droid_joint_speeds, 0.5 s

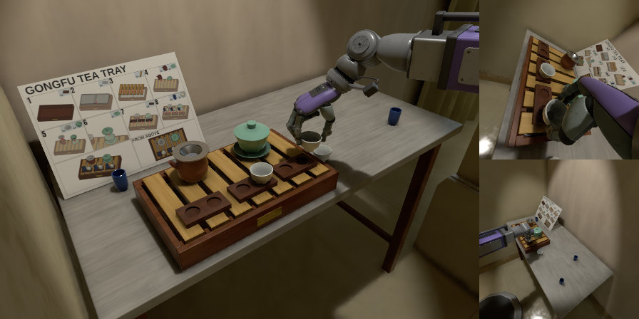R joints -5 84 38 30 -61 -57, 618 142 144, -1 -1 -100, 61 79 -1, 44, tips 15 15 122, 24 74 123, 6 73 123, -8 29 64, -17 31 56. Torso joints 683. Base. Camera 202 715 575, 62 -53 -58, -66 -75 -3

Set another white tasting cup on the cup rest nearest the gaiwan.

[-0.06, -0.06, 0.012, 0.00, 0.08, 0.02, 0.69, 0.000, 0.000, 0.000, 0.000, 0.000, 0.000, 0.000, 0.000, 0.000, 0.000, 0.000, 0.000, 0.000, 0.000, 0.000, 0.000, 0.000, 0.000, 0.000]
